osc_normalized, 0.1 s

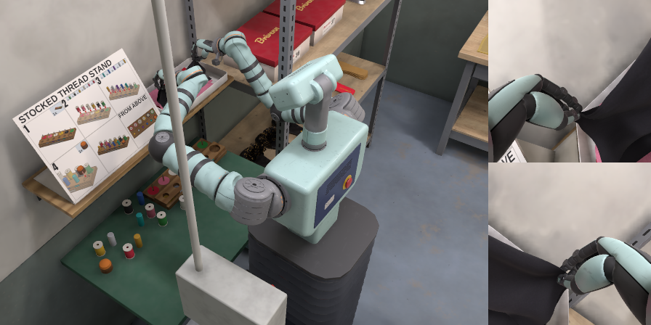R 647 -222 516, 48 10 -87, 88 -1 48, 0, tips 14 35 103, 19 46 105, 4 47 104. L 629 -25 510, 48 2 -88, -88 -3 -48, 0, tips 13 -38 103, 21 -45 105, 3 -43 103. Base. Camera -491 890 1544, 45 -54 -71, -78 -62 -2

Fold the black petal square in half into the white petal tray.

[0.031, -0.001, -0.023, 0.000, 0.000, 0.000, 1.00, 0.000, 0.000, 0.000, 0.000, 0.000, 0.000, 0.000, 0.000, 0.000, 0.023, 0.006, -0.021, 0.000, 0.000, 0.000, 1.00, 0.000, 0.000, 0.000, 0.000, 0.000, 0.000, 0.000, 0.000, 0.000, 0.000, 0.000, 0.000]
